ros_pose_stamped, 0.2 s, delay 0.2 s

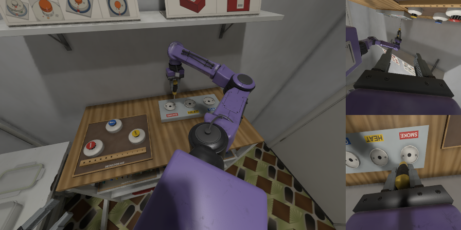R 355 -610 214, 1 0 -100, 72 69 1, 30. L 396 81 194, 0 -100 -6, 100 0 -1, 60. Base. Head -62 49. Camera 86 -70 646, 30 -58 -76, -89 -46 0
right_pose: {position: {x: 0.3550, y: -0.6103, z: 0.2143}, orientation: {x: 0.391, y: 0.920, z: 0.003, w: 0.002}}
right_gripper: {position: 0.0299}
left_pose: {position: {x: 0.3963, y: 0.0806, z: 0.1937}, orientation: {x: 0.512, y: 0.516, z: -0.486, w: 0.485}}
left_gripper: {position: 0.0604}
base: {forward: 0.0000, left: 0.0000, turn_left: 0.000}
head: {pan: -1.091, tilt: 0.856}

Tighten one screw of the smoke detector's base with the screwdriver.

right_pose: {position: {x: 0.3535, y: -0.6137, z: 0.2144}, orientation: {x: -0.110, y: 0.994, z: -0.001, w: 0.002}}
right_gripper: {position: 0.0205}
left_pose: {position: {x: 0.3960, y: 0.0809, z: 0.1937}, orientation: {x: 0.512, y: 0.516, z: -0.486, w: 0.485}}
